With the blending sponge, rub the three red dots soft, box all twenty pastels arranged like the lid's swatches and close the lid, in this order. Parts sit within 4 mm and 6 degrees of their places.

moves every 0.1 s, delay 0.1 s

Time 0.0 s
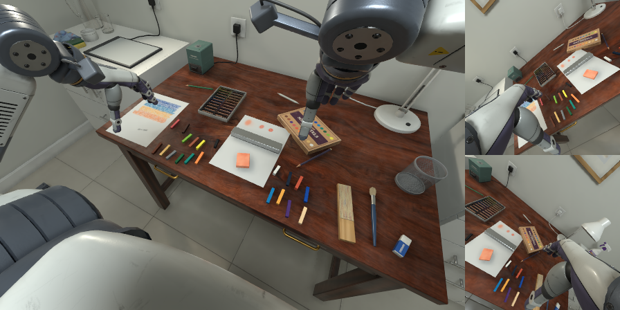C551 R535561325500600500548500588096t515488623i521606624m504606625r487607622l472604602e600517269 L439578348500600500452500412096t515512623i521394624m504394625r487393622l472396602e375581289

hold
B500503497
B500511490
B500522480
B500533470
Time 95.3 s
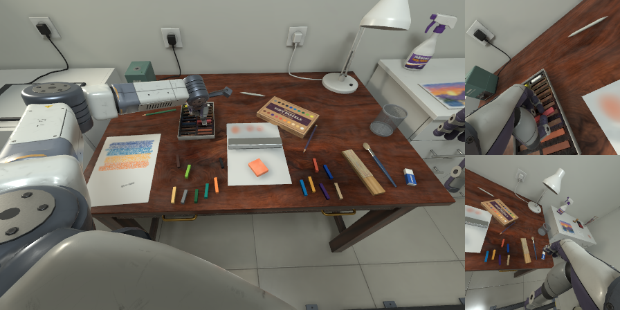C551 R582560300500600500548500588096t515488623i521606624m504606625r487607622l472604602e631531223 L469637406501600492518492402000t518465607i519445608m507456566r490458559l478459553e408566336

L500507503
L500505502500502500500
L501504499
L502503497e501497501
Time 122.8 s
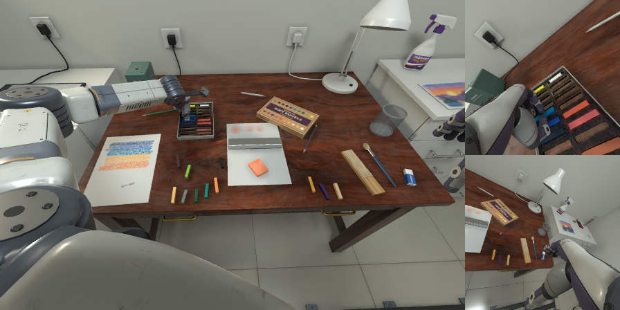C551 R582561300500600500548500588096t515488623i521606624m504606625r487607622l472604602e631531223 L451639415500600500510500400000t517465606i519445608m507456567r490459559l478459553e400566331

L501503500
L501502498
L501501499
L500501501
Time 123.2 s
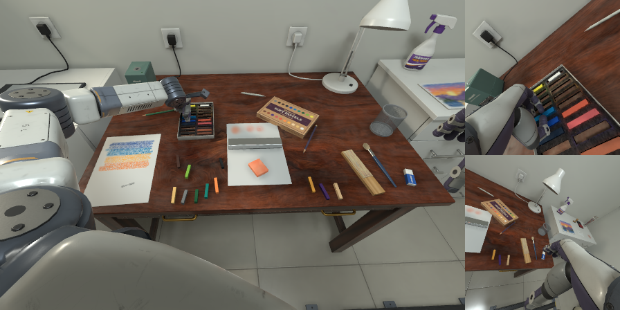C551 R582561300500600500548500588096t515488623i521606624m504606625r487607622l472604602e631531223 L452640415500600500509500400000t517465606i519445608m507456567r490459559l478459553e401566331

L499502501
L497502500
L498501499
L500500500
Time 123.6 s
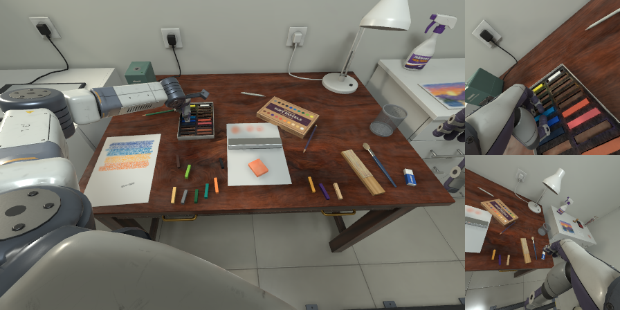C551 R582561300500600500548500588096t515488623i521606624m504606625r487607622l472604602e631531223 L451640415500600500509500400000t517465606i519445608m507456567r490459559l478459553e401566331

hold
L501500500
hold
hold
hold
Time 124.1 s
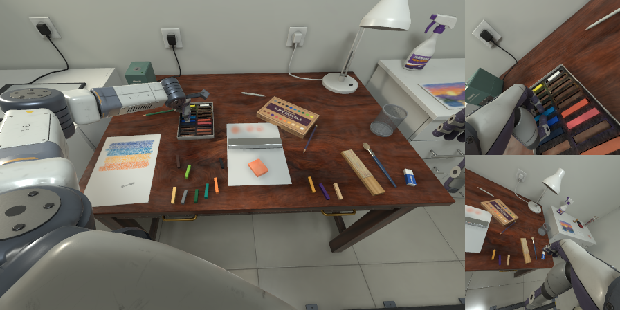C551 R582561300500600500548500588096t515488623i521606624m504606625r487607622l472604602e631531223 L451640415500600500509500400000t517465606i519445608m507456567r490459559l478459553e401566331

L500499500t500498499i500501499
Lt500499500i500501500
L500498500t500502500i500498500
L500497500t500505500i499495500
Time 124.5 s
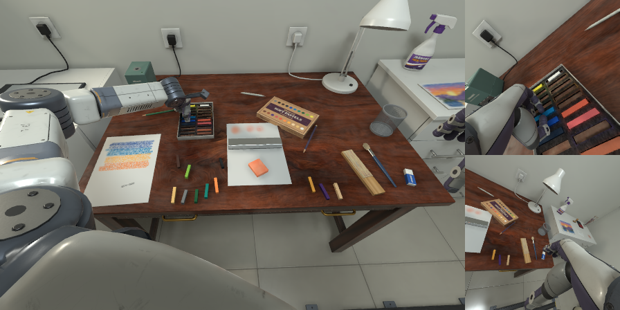C551 R582561300500600500548500588096t515488623i521606624m504606625r487607622l472604602e631531223 L451640415500600500509500400000t517465606i519445608m507456567r490459559l478459553e401566331

L500490499500501500500i499494500
L502482495500503500500t500501500i499495500m500501503r500500502l500500502
L510476479499513501500m500500505
L518476460499524501500m499500506
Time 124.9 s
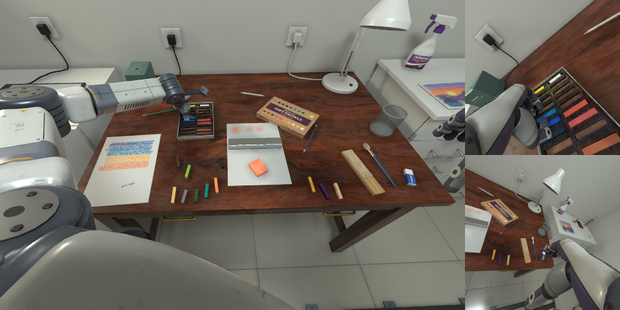C551 R582561300500600500548500588096t515488623i521606624m504606625r487607622l472604602e631531223 L452635413500600500506500400006t517469606i518439608m507457568r490459560l478459554e399565330

L524485445498532502500r500500502l500500502
L527495438498536502500
L528501436497538502500m500500502r500500502
L528502436496538502500r500500502l500500502
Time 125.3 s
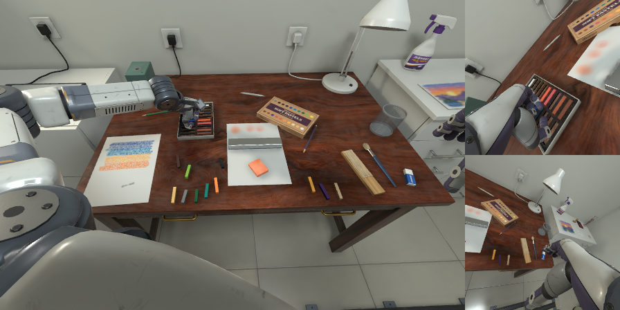C551 R582561300500600500548500588096t515488623i521606624m504606625r487607622l472604602e631531223 L463630388496600499456497410006t517468606i518438608m506457573r490459563l478459557e388559321

L529502435496539502500
L530502434497539501500r500500502
L529502436497538501500l501501501
L527502439497536501500r500501501
